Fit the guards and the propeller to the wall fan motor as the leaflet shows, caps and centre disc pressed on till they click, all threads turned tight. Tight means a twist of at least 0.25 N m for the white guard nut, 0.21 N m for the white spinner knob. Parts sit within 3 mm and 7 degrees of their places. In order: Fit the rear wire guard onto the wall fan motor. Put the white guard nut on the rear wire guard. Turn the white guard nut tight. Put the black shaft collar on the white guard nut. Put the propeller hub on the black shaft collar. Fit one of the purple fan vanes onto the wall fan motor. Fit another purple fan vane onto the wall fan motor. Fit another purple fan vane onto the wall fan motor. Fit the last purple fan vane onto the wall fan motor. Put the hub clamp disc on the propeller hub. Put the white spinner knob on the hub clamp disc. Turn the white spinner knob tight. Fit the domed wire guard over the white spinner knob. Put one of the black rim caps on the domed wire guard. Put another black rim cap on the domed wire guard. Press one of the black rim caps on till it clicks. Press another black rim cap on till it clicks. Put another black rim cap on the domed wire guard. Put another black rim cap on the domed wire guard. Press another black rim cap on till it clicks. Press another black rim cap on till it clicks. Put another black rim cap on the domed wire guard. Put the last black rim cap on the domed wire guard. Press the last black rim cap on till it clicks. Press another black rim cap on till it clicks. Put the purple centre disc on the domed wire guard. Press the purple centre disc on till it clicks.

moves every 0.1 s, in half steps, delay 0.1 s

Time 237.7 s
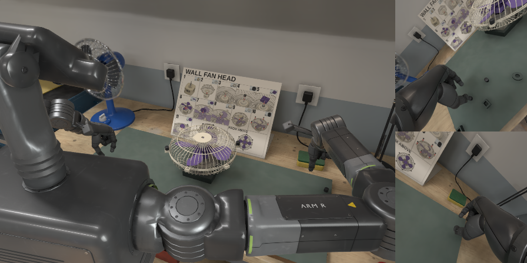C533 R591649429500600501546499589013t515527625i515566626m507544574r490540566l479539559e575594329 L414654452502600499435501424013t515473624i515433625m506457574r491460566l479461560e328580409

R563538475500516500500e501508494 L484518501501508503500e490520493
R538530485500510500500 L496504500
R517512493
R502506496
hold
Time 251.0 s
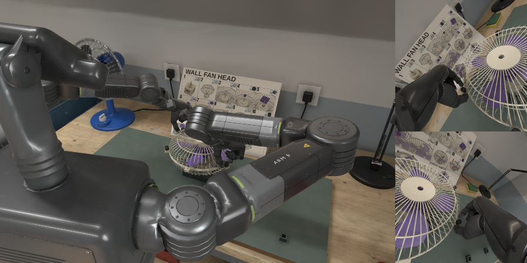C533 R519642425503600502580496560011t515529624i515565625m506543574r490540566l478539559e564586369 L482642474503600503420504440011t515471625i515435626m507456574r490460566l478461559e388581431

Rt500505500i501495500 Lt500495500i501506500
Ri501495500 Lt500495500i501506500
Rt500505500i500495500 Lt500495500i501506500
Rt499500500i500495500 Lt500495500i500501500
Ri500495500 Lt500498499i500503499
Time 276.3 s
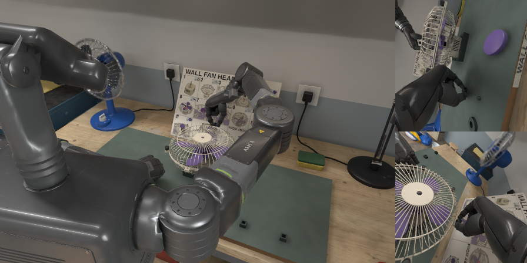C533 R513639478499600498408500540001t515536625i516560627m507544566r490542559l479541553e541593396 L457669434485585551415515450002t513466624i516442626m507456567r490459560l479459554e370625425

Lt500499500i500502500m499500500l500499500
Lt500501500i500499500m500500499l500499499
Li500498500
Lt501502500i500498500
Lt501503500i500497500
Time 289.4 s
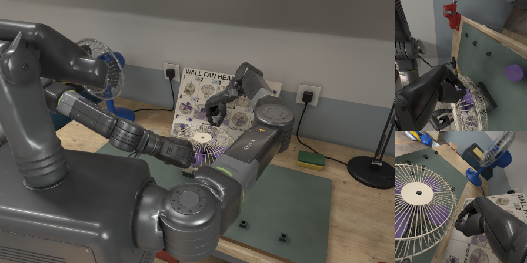C533 R513639478499600498408500540001t516536625i516560627m507544566r490542559l479541553e541592396 L485639420528574561410499543000t515461624i517449626m506456569r490459562l479460556e379581431

L467506509485512508500i498484500r500501503l500500502e468456489
L472508513484512510500i499491499r500500502l500500502e484440483
L472508511484512510500r500500502e490430480
L472508513485512508500l500501501e494438480
Rt499508497 L471506515485510508500e494458484
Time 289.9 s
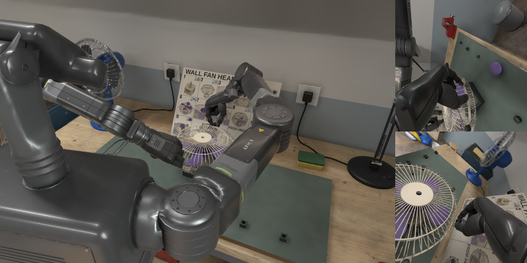C533 R512639478499600498408500540001t516536625i516560627m507544566r490542559l479541553e541592396 L477641422528584547415499552014t515473624i516433625m506456574r490460565l479460559e374569428

L471508519484510510500e483504498
L470514521480514515500t500499500
L466518519478518518500
L464518518478520518500
L460524523475522519500
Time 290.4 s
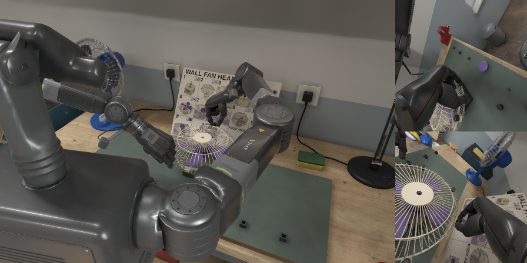C533 R513639478499600498408500540001t514536624i516560627m507544566r490542559l479541553e541592396 L469645427522593529422499562014t515473624i516433625m506456574r490460566l478461559e368575428

L449538531469528527500
L448548535469530532500
Rt502508498 L461546526477524524500
L478534514488514516500e530520506
L489516504e521500503
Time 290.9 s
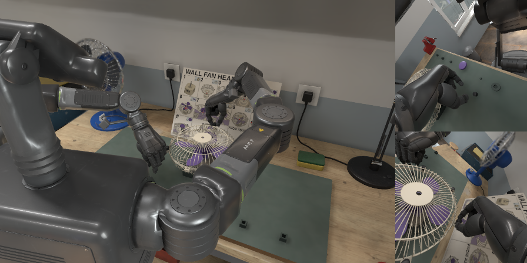C533 R512639478499600498408500540001t514536624i516560627m507544566r490542559l479541553e541592396 L457656434504600501438501579014t515473624i516433625m506456574r490460566l478461559e372591431

Le506500501
hold
hold
hold
hold
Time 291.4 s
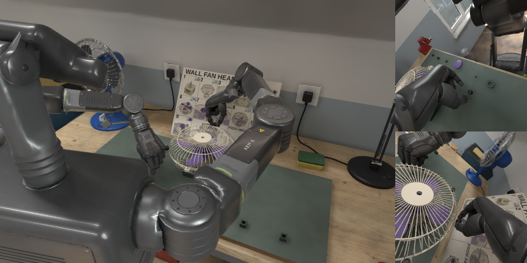C533 R512639478499600498408500540001t515536624i516560627m507544566r490542559l479541553e541592396 L456658435500600499440501580014t515473624i516433625m506456574r490460566l478461559e374591432

L498498499
L497496501
hold
L498498499
hold
L499500497
L500510496
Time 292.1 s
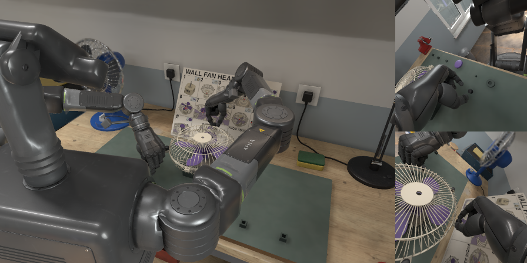C533 R512639478499600498408500540001t515536624i516560627m507544566r490542559l479541553e541592396 L455658435500600500440500580014t515473624i516433625m506456574r490460566l478461559e374591432

L502524492
L501532494
L500536496
L499534497e513514502
L498528499e513508502
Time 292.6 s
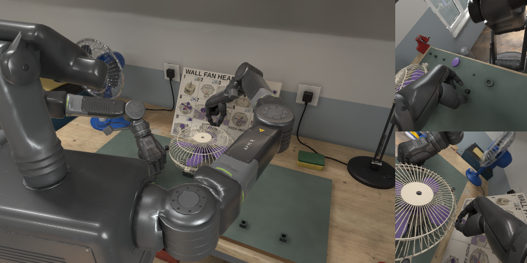C533 R512639478499600498408500540001t515536624i516560627m507544566r490542559l479541553e541592396 L456665434500600500440500580014t515473624i516433625m506456574r490460566l478461559e375596432

L498516499502500501500e504510500
L497506496e500510500
Li499499500e500502500
Lt500495499i500503499m500500499r500500499
Lt501490498i501508498m500500497r500500497l501499498
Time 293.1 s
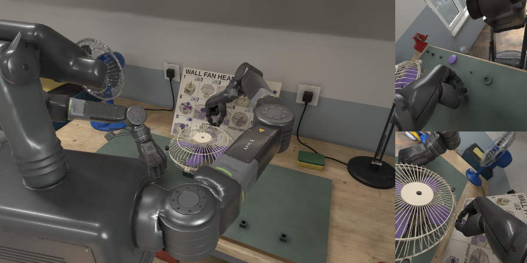C533 R512639478499600498408500540001t515536624i516560627m507544566r490542559l479541553e541592396 L456669434500600500440500580014t515473624i515433625m506456574r490460566l478461559e376597432

Lt501488497i502512497
Lm500500497r500500497l501499497
Lt500494498i500507498m500500497r500500497
Lt500494498m500500497l500500498
Lt500493498m500500497r500500497l500500498
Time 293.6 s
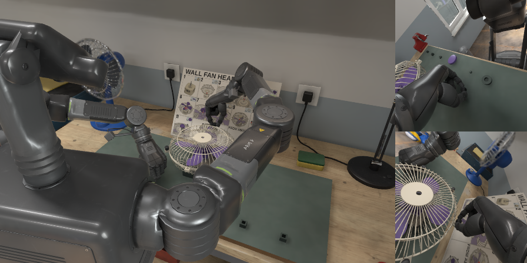C533 R512639478499600498408500540001t515536624i516560627m507544566r490542559l479541553e541592396 L456669434500600500440500580002t516465623i516440623m506456570r491460562l479460556e376597432

Lt501493498m500500497r500500497l500500498
Li501507498m500500497l500500498
Lm500500497r500499497l500499498
Lm500500497l500499498
hold
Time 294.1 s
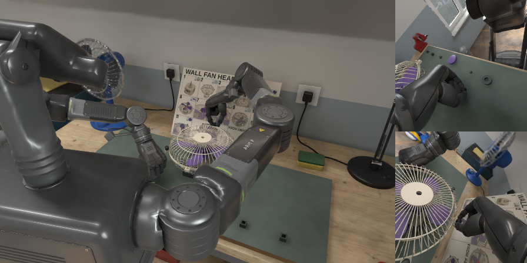C533 R512639478499600498408500540001t515536624i516560627m507544566r490542559l479541553e541592396 L456669434500600500440500580002t516465623i516440624m506456566r491460558l479460553e376597432

Lm500499498r499499499l500499498
hold
L497498496
Lr500498499
hold
hold
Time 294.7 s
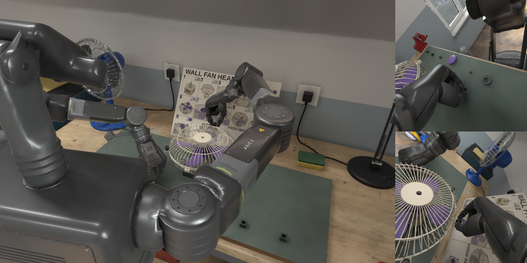C533 R512639478499600498408500540001t515536624i516560627m507544566r490542559l479541553e541592396 L456669434500600500440500580002t516465623i516440624m506455563r490458556l478458551e375597432

L499480497
L499460497500498500500
L504440497500492500500
L510428494500484500500e490456497
Re496502503 L521418488500478500500e497446496
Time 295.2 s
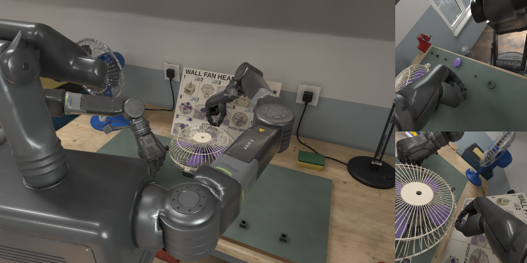C533 R512639478499600498408500540001t515536624i516560627m507544566r490542559l479541553e541592396 L457660434500600500437500577002t516465623i516440624m506455563r490457556l478458550e374593432

L535414483500474500500e504446495
L552420476500470500500e516446494
L562428472500468500500e529448494
L571444468500468500500e546450493
L579456465500468500500e555452491
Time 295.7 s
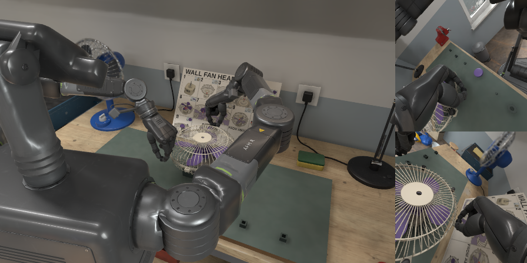C533 R512639478499600498408500540001t515536624i516560627m507544566r490542559l479541553e541592396 L470639428499600500418499558002t516465623i516440624m506455563r490457556l478458550e377578430

L580476463498472499500e562462490
L574494467501478498500e562474490
L548514479501486498500e545492495
L520524490
Rt502508498 L502520496
